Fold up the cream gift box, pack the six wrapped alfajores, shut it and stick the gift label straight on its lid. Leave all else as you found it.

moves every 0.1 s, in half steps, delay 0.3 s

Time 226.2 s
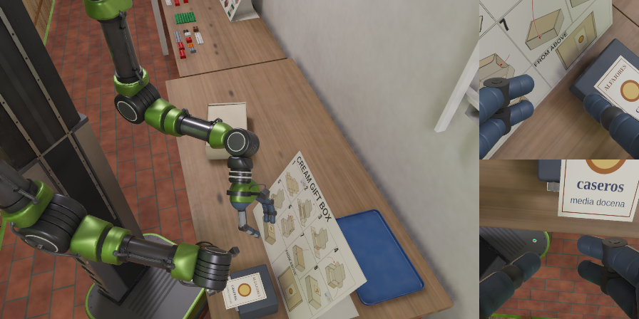C548 R469731352498600503540503408029t500476645i512523646m488522646e394656353 L505710380541585466437498422040t500529645i512472647m488472647e418659457

hold
hold
hold
hold
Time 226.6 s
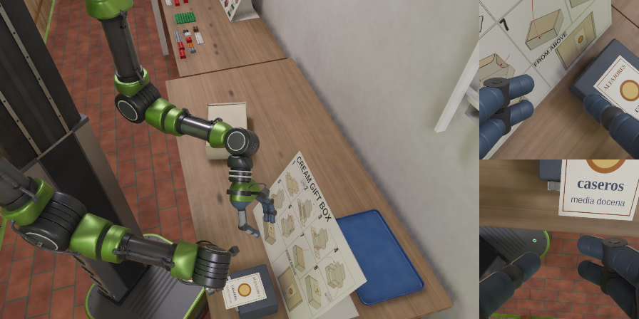C548 R469730353498600502540503408029t500476645i512523646m488522646e395656353 L505710381541585465437498422040t500529645i512472647m488472647e419660456

hold
hold
R494500500501494486500
R490502495504486473500
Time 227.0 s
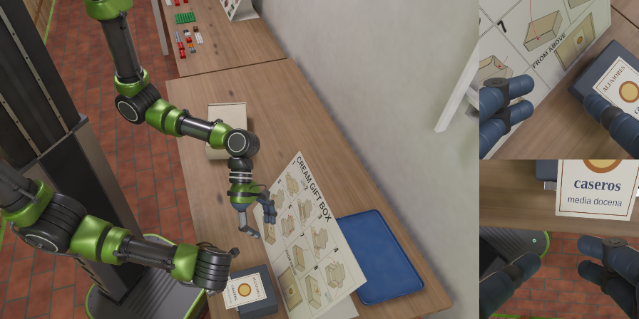C548 R469731352498600503540503408029t500476645i512523646m488522646e394656353 L506710380541585465437498422040t500529645i512472647m488472647e419660456

R487502490504480462500
R487502490505478459500
R485502492502478459500
R486502493500478460500
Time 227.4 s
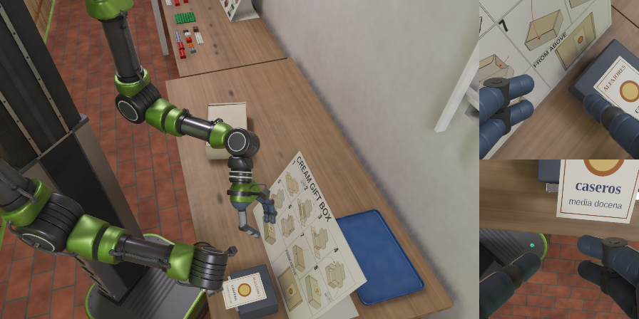C548 R469731352508600504544500410029t500476645i512523646m488522646e388657354 L506710381540585465437498422040t500529645i512472647m488472647e419660456

R489502493497478460500
R489502493497478460500
R489504493496476461500
R488504492494476463500
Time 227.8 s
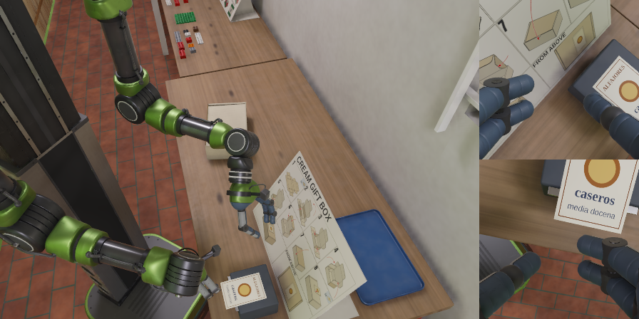C548 R467731351528596507553491416029t500476645i512523646m488522646e379659355 L505710380541585465437498422040t500529645i512472647m488472647e419660456

R488504492492476462500
R486504493492476462500
R486504493490474464500
R489504493487474464500
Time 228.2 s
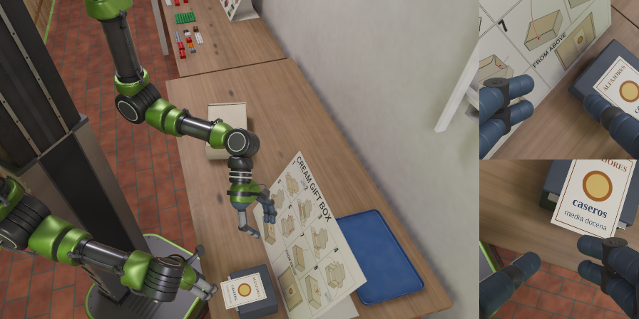C548 R466732349550586511562473426029t500476645i512523646m488522646e368660358 L505710380541585465437498422040t500529645i512472647m488472647e419660456

R489504493486474465500
R489504493484474466500
R489504493484474466500
R489504493483474467500
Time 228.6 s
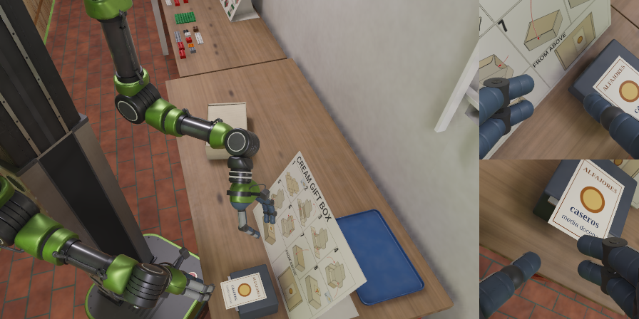C548 R465732348565575514564457436029t500476645i512523646m488522646e363659360 L505710380541585465437498422040t500529645i512472647m488472647e419660456

R489504493481474469500
R491504492480472470500
R489504491478472471500
R491504492477472473500
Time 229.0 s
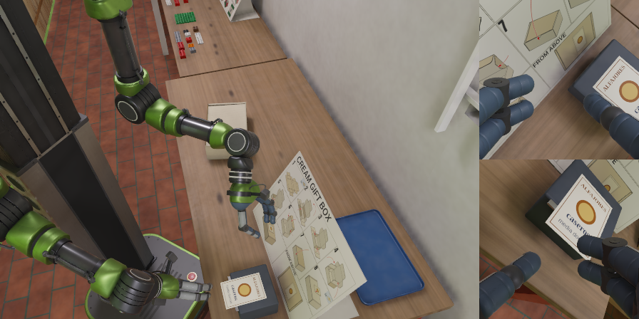C548 R463733347576562519562439452029t500476645i512523646m488522646e358659363 L505710380541585465437498422040t500529645i512472647m488472647e419660456

R491504492477472473500
R492504494476472475500
R491502492475472477500
R491502492473472478500
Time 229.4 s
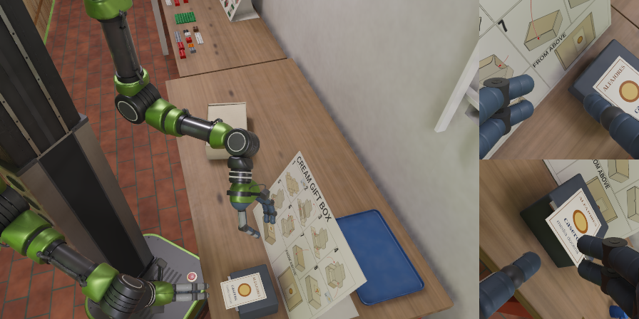C548 R462733346582551525557423471029t500476645i512523646m488522646e356659365 L505710380541585465437498422040t500529645i512472647m488472647e419660456

R491502492473472478500
R492502494473474478500
R495502497480482486500
R496502498489490493500
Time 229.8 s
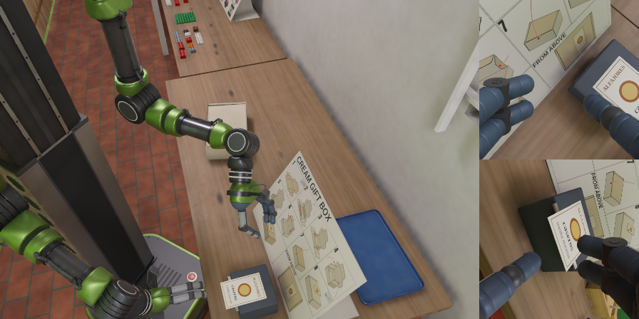C548 R461734344584543534547412496029t500476645i512523646m488522646e355659366 L505710380541585465437498422040t500529645i512472647m488472647e419660456

R497500500
hold
hold
hold
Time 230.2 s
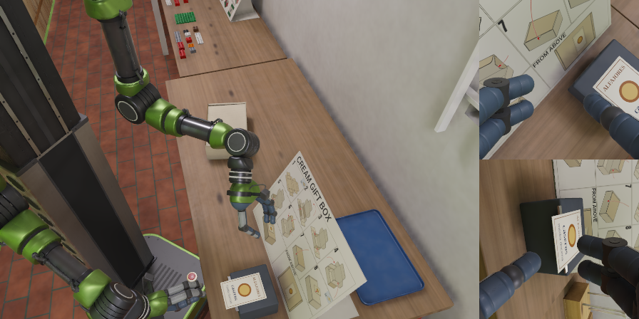C548 R460734344583540538540409509029t500476645i512523646m488522646e355658367 L505710380541585465437498422040t500529645i512472647m488472647e419660456

hold
hold
R500498500
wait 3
R524524498500500494500
R551546496502498490500
R568552500502498490500
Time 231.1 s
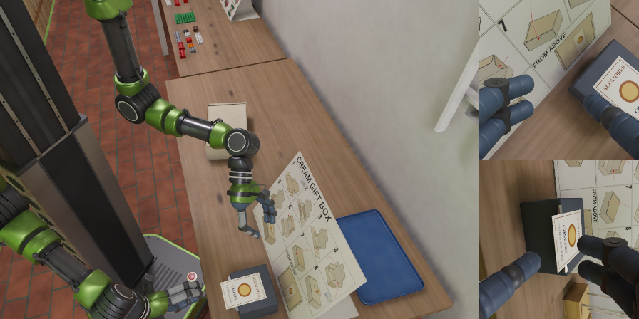C548 R460734344583540539540409510029t500476645i512523646m488522646e355659366 L505710380541585465437498422040t500529645i512472647m488472647e419660456

R570538508502498493500
R567522519500500494500
R560508525502500496500
R539502522
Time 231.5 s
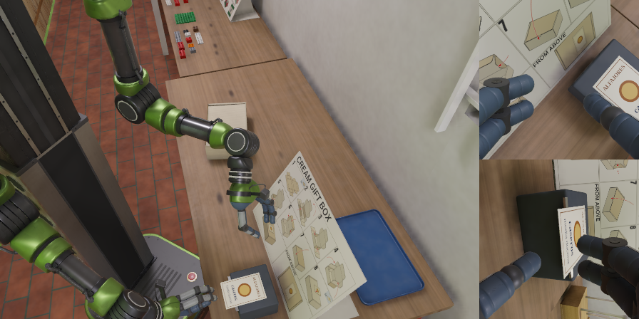C548 R469741343585536540535407509029t500476645i512523646m488522646e363659361 L505710380541585465437498422040t500529645i512472647m488472647e419660456

hold
hold
hold
hold
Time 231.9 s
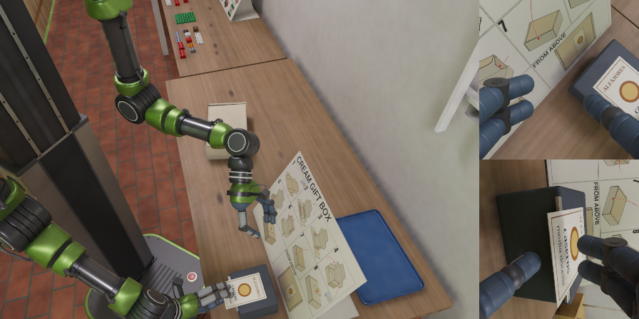C548 R478743346585533540533406508029t500476645i512523646m488522646e372660357 L505710380541585465437498422040t500529645i512472647m488472647e419660456

hold
hold
hold
R499498498
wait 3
R498500501t500504500i500496500m500496500
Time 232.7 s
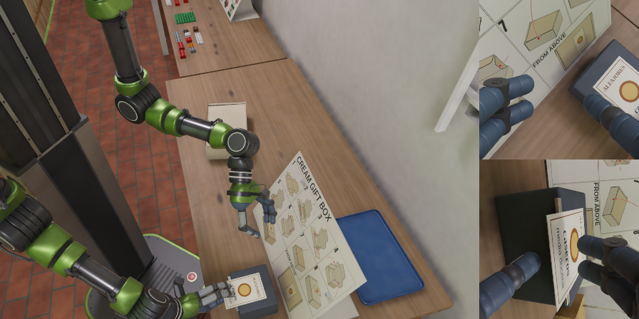C548 R479743346585533540533406508029t500476645i512523646m488522646e372659356 L505710380541585465437498422040t500529645i512472647m488472647e419660456

hold
Rt500504500i500496500m500495500
Rt500504500i500496500m500495500
Rt500504500i500496500m500495500
Rt500504500i500496500m500495500
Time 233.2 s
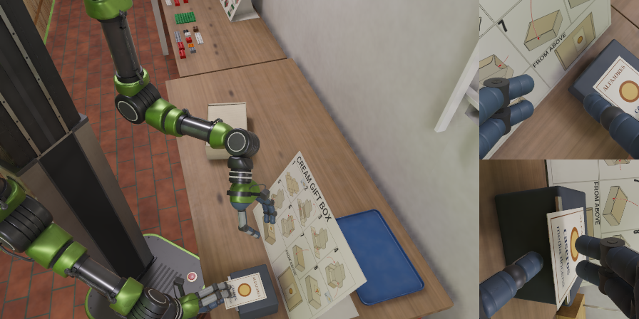C548 R479743346585533540533406508023t500480645i512520646m488519646e372659356 L505710380541585465437498422040t500529645i512472647m488472647e419660456

Rt500504500i500496500m500495500
Rt500504500i500496500m500495500
Rt500504500i500496500m500495500
Rt500504500i500496500m500495500
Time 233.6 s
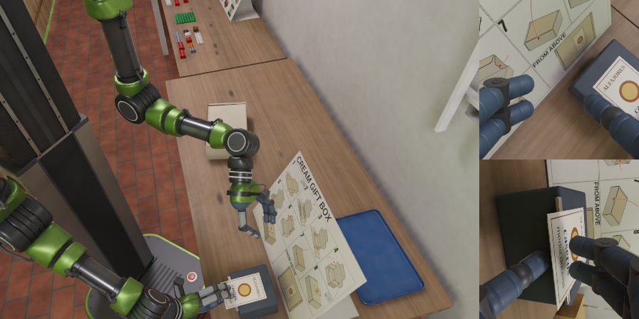C548 R479743346585533540533406508014t500484645i512516646m488514646e372659356 L505710380541585465437498422040t500529645i512472647m488472647e419660456

Rt500504500i500495500m500495500
Rt500504500i500495500m500499500
R498496501t500504500i500495500m500500499 L499502498501500502500
R501480502t500501500i500498500m500498499 L502516487505496509500
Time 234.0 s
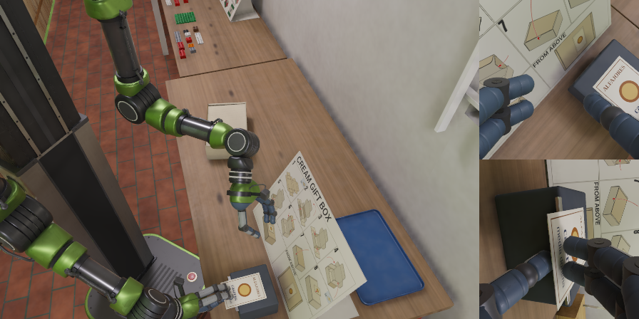C548 R479743346585533540533406508005t500488645i512511646m488509647e372659356 L505710380541585465437498422040t500529645i512472647m488472647e419660456

R504462502t500502498i500499499m500494498 L505528475510494515500
R508446503498500504500t500505497i500496498m500493498 L505524478509494513500
R512436505498500507500t500508496i500494497m500493497 L502514487
R515424505496500511500m500495498
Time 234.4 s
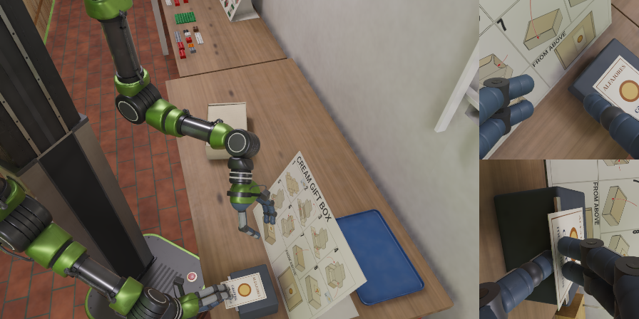C548 R479741346585533540533406508000t500491646i512507647m488508647e371660357 L506712379538586467438498421040t500529645i512472647m488472647e422660455

R515414505496500514500t500507497
R507404505495502515500i500496498
R502402506496506517500
R495428510496518517500
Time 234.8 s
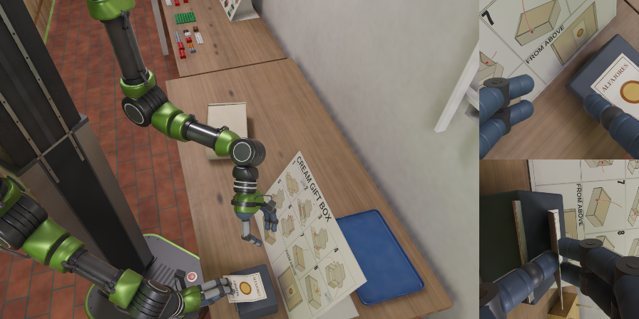C548 R481732347584537540537407509000t500492644i512506646m488505646e368660358 L506714377535589471440498420040t500529645i512472647m488472647e424660453

R489458512496530514500
R485486516495538510500
R483494514495540507500
R482498516495542504500
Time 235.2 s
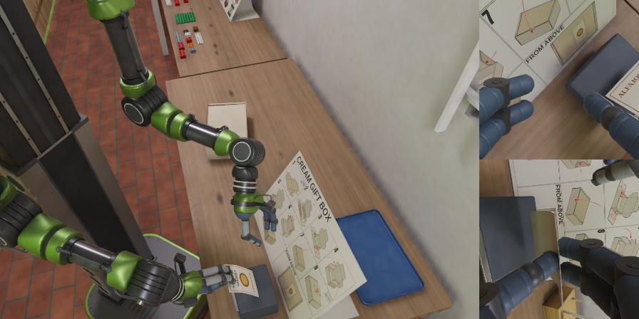C548 R482716348581547535546412510000t500492644i512506646m488505646e365660359 L506714377535589471440497420040t500529645i512472647m488472647e424660453

R482498516496544501500
R483500517496544498500
R483498517498544494500
R483498517498542491500
